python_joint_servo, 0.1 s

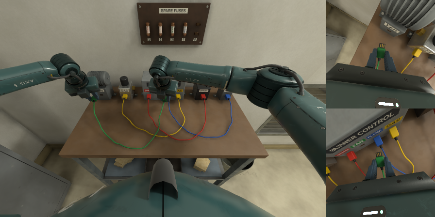R joints 85 10 -91 78 -116 85 -95, 559 -9 80, 35 -9 -93, -25 -97 -1, 21. L joints 90 57 -97 95 -108 71 -122, 557 327 87, 35 8 -93, 28 -96 2, 21. Torso joints 404. Base. Head 0 46. Camera 110 0 473, 70 0 -72, 0 -100 0
right.servo_j([1.478, 0.174, -1.584, 1.367, -2.023, 1.478, -1.665])
right.gripper.move(0.021)
left.servo_j([1.569, 0.988, -1.685, 1.650, -1.884, 1.236, -2.122])
left.gripper.move(0.021)
torso.move(0.404)
base.move(0.000, 0.000, 0.000)
head.move(0.000, 0.798)

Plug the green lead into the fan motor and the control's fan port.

right.servo_j([1.469, 0.081, -1.590, 1.229, -2.014, 1.401, -1.833])
right.gripper.move(0.000)
left.servo_j([1.548, 0.976, -1.674, 1.577, -1.837, 1.161, -2.348])
left.gripper.move(0.000)
